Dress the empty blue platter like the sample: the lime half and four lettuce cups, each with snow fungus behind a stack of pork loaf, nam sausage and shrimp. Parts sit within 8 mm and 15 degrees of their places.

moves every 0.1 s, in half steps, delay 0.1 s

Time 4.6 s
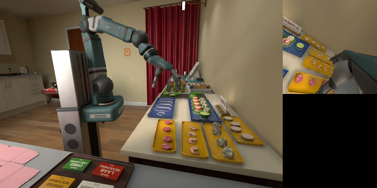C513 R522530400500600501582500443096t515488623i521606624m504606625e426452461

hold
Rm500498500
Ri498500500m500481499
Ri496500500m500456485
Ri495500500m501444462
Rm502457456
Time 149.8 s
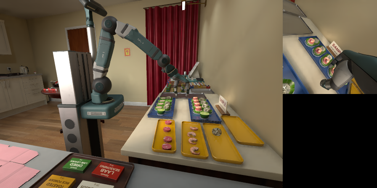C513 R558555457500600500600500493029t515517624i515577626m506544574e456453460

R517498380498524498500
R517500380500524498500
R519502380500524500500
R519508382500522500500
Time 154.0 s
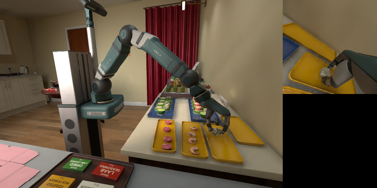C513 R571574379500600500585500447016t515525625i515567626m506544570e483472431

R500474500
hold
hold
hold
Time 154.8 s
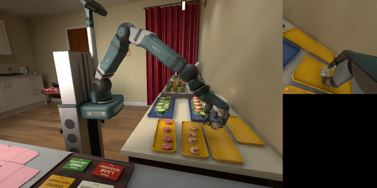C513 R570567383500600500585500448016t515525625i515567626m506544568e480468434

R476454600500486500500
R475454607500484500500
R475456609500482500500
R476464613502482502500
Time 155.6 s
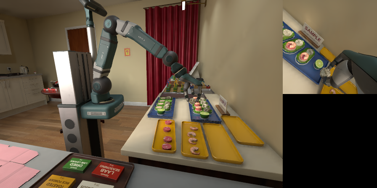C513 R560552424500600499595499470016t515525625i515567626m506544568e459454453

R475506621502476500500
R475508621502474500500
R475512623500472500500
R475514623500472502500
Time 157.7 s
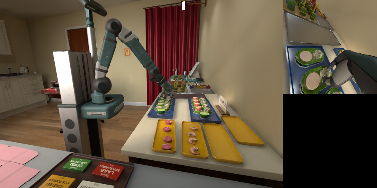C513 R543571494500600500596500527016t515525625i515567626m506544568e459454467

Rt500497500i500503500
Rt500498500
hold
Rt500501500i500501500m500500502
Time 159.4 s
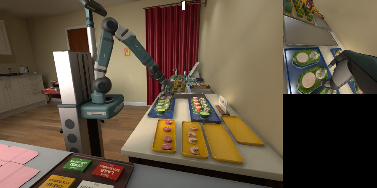C513 R542563490500600501598500522027t515518625i515577626m506544574e451452464

R479472400502530502500
R480484388504534499500
R479486384502536500500
R481490382502536500500
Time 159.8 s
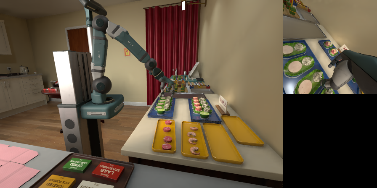C513 R538558469500600504600500499028t515517625i515577626m506544574e441450461

R482492379502538500500
R484496379502538500500
R484498379502538500500
R480502378502538500500
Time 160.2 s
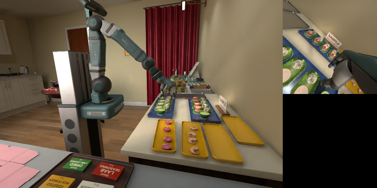C513 R536557450502600506597500476028t515517625i515577626m506544574e437450460

R476504378502540500500
R468508379502540500500
R465510382502538498500
R465514382502538498500
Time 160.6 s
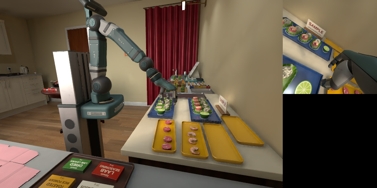C513 R531558427504600508587500451028t515517625i515577626m506544574e438450460

R467516382502538498500
R469518381502536498500
R469520381502534498500
R471520381502532498500
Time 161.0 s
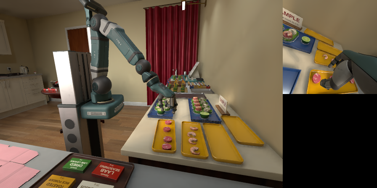C513 R525561405508599509572500430028t515517625i515577626m506544574e443451456

R471522383502532498500
R472524389499528496500
R473528399499526496500
R478530418500520498500
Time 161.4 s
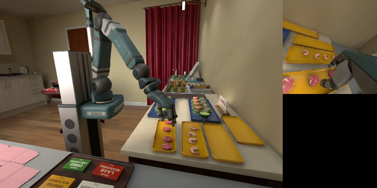C513 R521565383512599508556500417028t515517625i515577626m506544574e450453447

R483530440500514500500
R489522465
hold
hold
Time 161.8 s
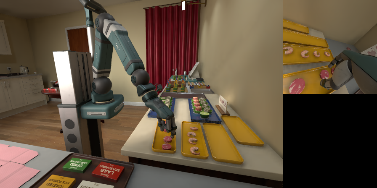C513 R519570373513599508549501413028t515517625i515577626m506544574e454455439

hold
R500514500
R500526500
R500530500
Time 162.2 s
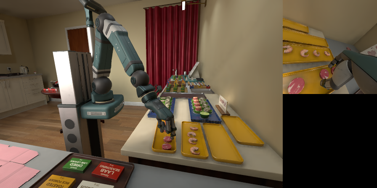C513 R518572373513599508549500413028t515517625i515577626m506544574e455456438

R500522498
R500512500
R500504500
hold
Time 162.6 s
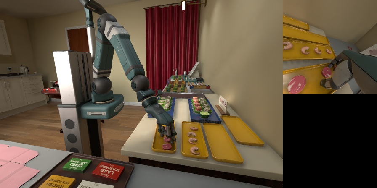C513 R518576373513599507549500413028t515517625i515577626m506544574e457457435

hold
Rt500507500i500494500
hold
Rt500507500i500493500
Rt500505500i500493500
Rt500505500i500493500
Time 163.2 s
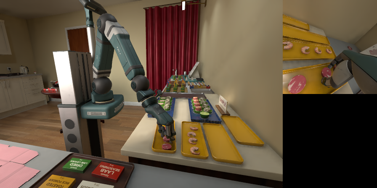C513 R518576373513599508549500413019t515524625i515571626m506544574e457457435

Rt500503499i500495499m500500499
Rt500504498m500500497
hold
Rt500504499m500500497
Rm500500497
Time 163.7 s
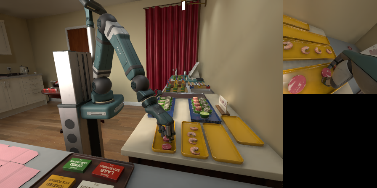C513 R518576373513599508549500413017t515524624i515569626m506544572e457457435

hold
hold
R500484500
R500472500
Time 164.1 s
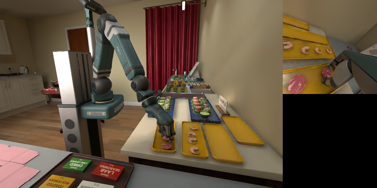C513 R518576373513599508549500413017t515524624i515569626m507544569e457457435

R500476500
R500490500
hold
hold
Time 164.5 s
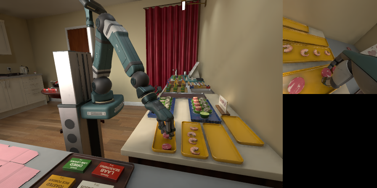C513 R518572373513599508549500413017t515524624i515569626m507544569e455456437

R503486518500498500500
R506474540500492500500
R510466569498486500500
R514468593498480500500
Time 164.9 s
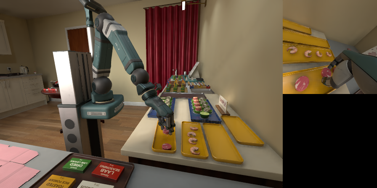C513 R519569378513599508552500414017t515524624i515569626m507544569e453455441

R518470609500476502500
R521474616500472502500
R527478617500470502500
R533480616500468502500
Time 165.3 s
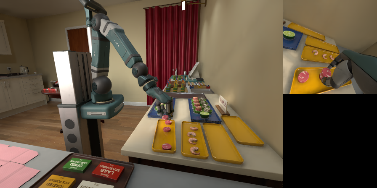C513 R522563399511599509566499425017t515524624i515569626m507544569e445451452

R543482615500466502500
R549482616500464502500
R550484618500464500500
R544486619500464500500
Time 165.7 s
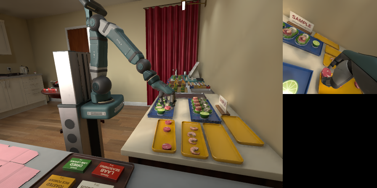C513 R529559421507599510582500443017t515524624i515569626m507544569e440450458

R538488622500464500500
R532490625500464500500
R524494626500464500500
R517496629500464500500
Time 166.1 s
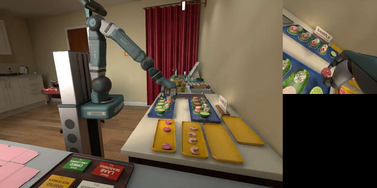C513 R535557444504599510594500465017t515524624i515569626m507544569e438450460

R509500630500462500500
R501504629500462500500
R494506628500464500500
R490508629500464500500
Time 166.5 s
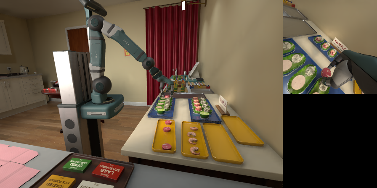C513 R536557471501600509600500493017t515524624i515569626m507544569e438450461

R494510628500464500500
R498514628500464500500
R506516626500466500500
R509518620500470500500
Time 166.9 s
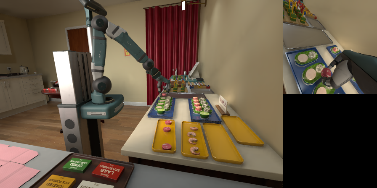C513 R535559492499600508599500515017t515524624i515569626m507544569e441450462

R512522607500474500500
R509526592500480500500
R508534568500486500500
R504540544502492500500
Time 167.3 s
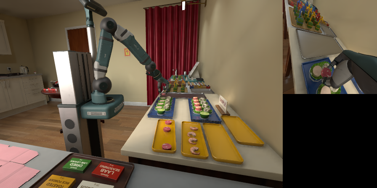C513 R538565512497600507595500532017t515524624i515569626m507544569e454453469

R501536524502496500500
R499526510
R499514504
hold
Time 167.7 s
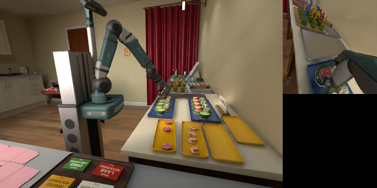C513 R538571515497600507594500534017t515524624i515569626m507544569e459454472

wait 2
Rt500502500i500498500
R500498500t500501500i500499500
Rt500498500i500502500
Rt500496500i500504500
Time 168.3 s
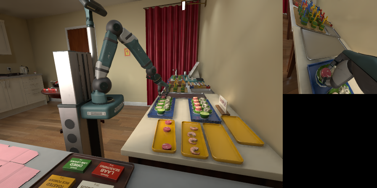C513 R538571515497600507594500534018t515524624i515569626m507544569e459454472

Rt500494500i500507500m500500501
Ri500505499m500500502
Rt500501500i500500499m500500504
R500490498t500498500i500501499
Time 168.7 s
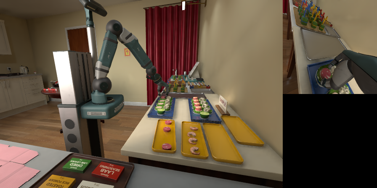C513 R538571515497600507594500534026t515519624i515575626m507544570e459454472

R499476496m500500503
R497462478500504500500i500502500
R493452454500508500500
R489456427500514500500
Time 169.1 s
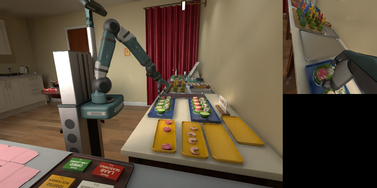C513 R538565513497600507595500532027t515517624i515576625m507544574e455453470

R486468405500520500500
R486480391500526500500
R489486384498528500500
R497488383498528500500
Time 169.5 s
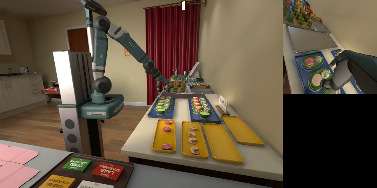C513 R535559491499600508599500515028t515517624i515576625m507544574e441450462

R505490382498530500500
R509492379498532500500
R508492378498532500500
R506496378498532500500
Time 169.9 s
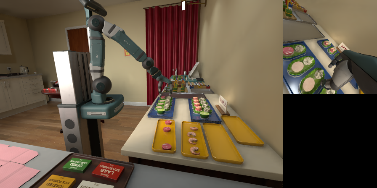C513 R536557472500600508600500496028t515517624i515576625m507544574e437450461

R500498377498532500500
R492502376498532500500
R486506377498530500500
R478510380498530500500
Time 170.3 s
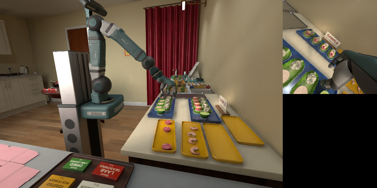C513 R535557449502600507597500474028t515517624i515576625m507544574e437450461

R473514381498532500500
R465518382498532500500
R461522384498530500500
R459524387498530500500
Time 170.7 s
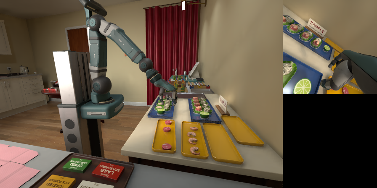C513 R530560427503600506589500454028t515517624i515576625m507544574e439450459

R459524387498530500500
R463528388498528500500
R472530393498526500500
R480532408498520502500
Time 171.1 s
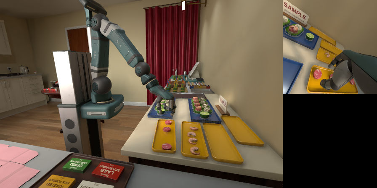C513 R523565403504600505576500435028t515517624i515576625m507544574e446451453

R486534429498514500500
R489526455498508500500
hold
R497502492
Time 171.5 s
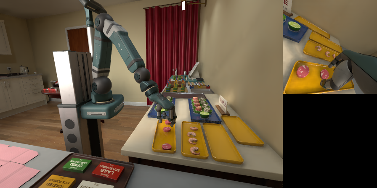C513 R522570394503600504572500430028t515517624i515576625m507544574e451453448

hold
hold
hold
R500514498
R500526498
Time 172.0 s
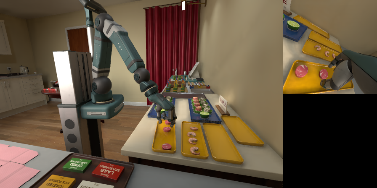C513 R521570393504600503572500430028t515517624i515576625m507544574e451453447

R500530498
R500524500
hold
R500504500
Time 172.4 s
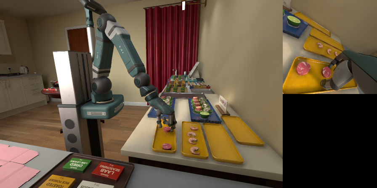C513 R521576393503600503572500430028t515517624i515576625m507544574e455454444

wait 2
Rt500505500i500496500
hold
Rt500505500i500496500
Rt500504500i500496500
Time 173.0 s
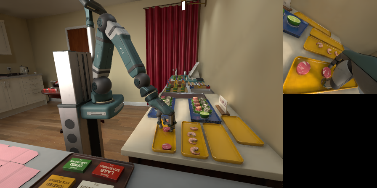C513 R521576393503600503572500430022t515521624i515573625m507544574e455454444

Rt500504500i500496500
Rt500504500i500496500
Rt500501500i500499500
Rt500503499i500497499m500500499
Rm500500497
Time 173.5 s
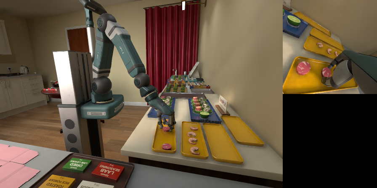C513 R521576393503600503572500430018t515524624i515570625m507544574e455454444

Rt501504499i501496499
Rm500500497
Rm500500497
Ri500497500
R500492500t500503500
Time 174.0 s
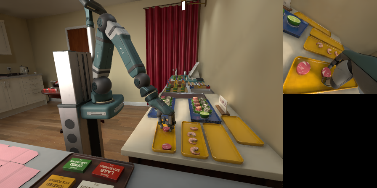C513 R521576393503600503572500430017t515525624i516570625m507544570e455454444

R500478500
R500474500
R500484500
hold
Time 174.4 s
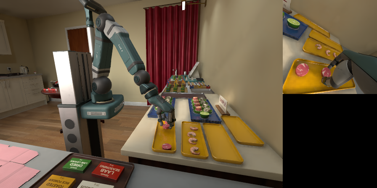C513 R521572393504600503572500430017t515525624i515570625m507544569e453453446

hold
R500498500
R501490508
R503478524500494500500
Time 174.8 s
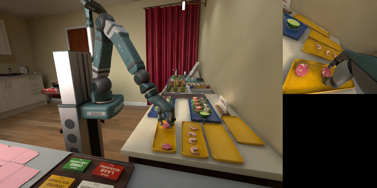C513 R521572393504600504572500430017t515525624i515570625m507544569e452453447

R505466550500486500500
R511462577498480502500
R520464598498472502500
R532466607498468502500
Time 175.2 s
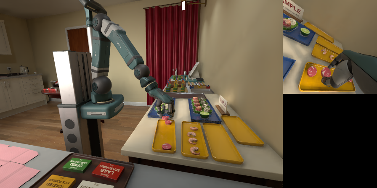C513 R523565404503600503579500438017t515525624i515570625m507544569e446451453

R538470610498466502500
R543474613500464502500
R543478617500464500500
R539480618500464500500
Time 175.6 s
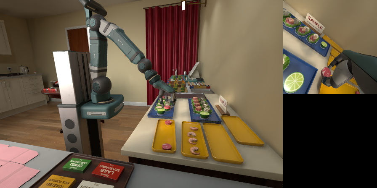C513 R530560425501600502591500459017t515525624i515570625m507544569e440450459

R532484621500462500500
R526490624498462500500
R518496627500462500500
R511502628500462500500
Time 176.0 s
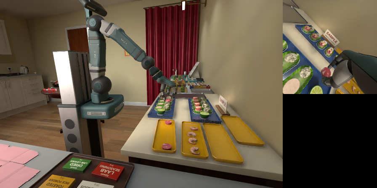C513 R535557448500600500599500484017t515525624i515570625m507544569e437450460

R502506627500462500500
R494510628500462500500
R490514625500464500500
R485518621500464500500
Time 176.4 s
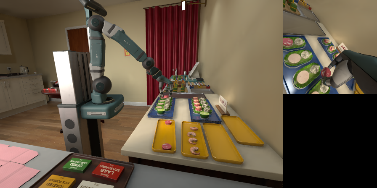C513 R535558472500600498600500510017t515525624i515570625m507544569e438450461

R486522611500466500500
R490528598500472500500
R497534577500480500500
R500540553502486500500
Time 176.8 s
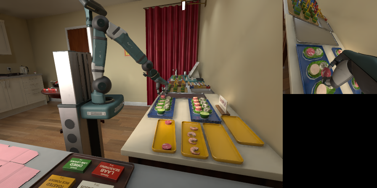C513 R533563492501600497595500531017t515525624i515570625m507544569e442451463

R499540533
R498534516502496500500
R499522506
hold
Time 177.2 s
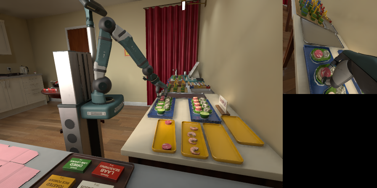C513 R533570497501600497594500535017t515525624i515570625m507544569e450452466

hold
hold
R500498500500500500500t500502500i500498500
Rt500501500i500499500
R500498500t500498500i500502500
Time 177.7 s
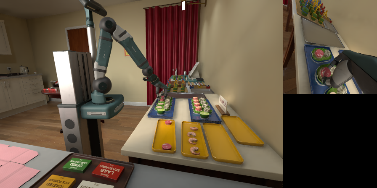C513 R533571497501600497594500535017t515525625i515570625m507544569e451452466

Rt500496500i500504500
Rt500495500i500505500
Rt500496500i500503500m500500501
Rm500500503
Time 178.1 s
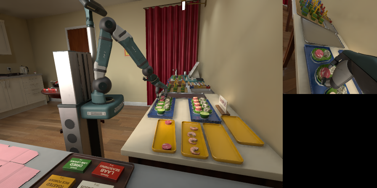C513 R533570497501600497594500535023t515521625i515574625m507544569e451452466

R500492500t500497500i500502500m500500504
R500478498m500500504
R499462482500504500500
R499452454500510500500
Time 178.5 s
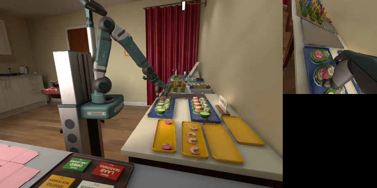C513 R533568497501600497594500535027t515518625i515576625m507544573e449452465

R501456425498518500500
R508470404498524500500
R514482391498528500500
R515486383496528499500
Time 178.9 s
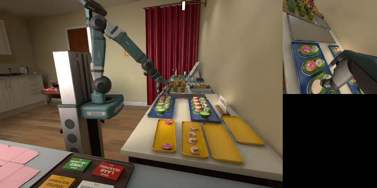C513 R534560482501600497598500522028t515517625i515576625m507544574e440450462

R510488377496528499500
R504490378496530501500
R500494377496530501500
R492496376496530501500
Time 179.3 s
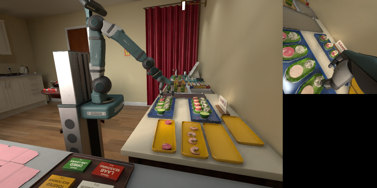C513 R536557459500600495600500502028t515517625i515576625m507544574e437450461

R484500375496530501500
R476502378496530501500
R470506379496530501500
R462508380496530501500
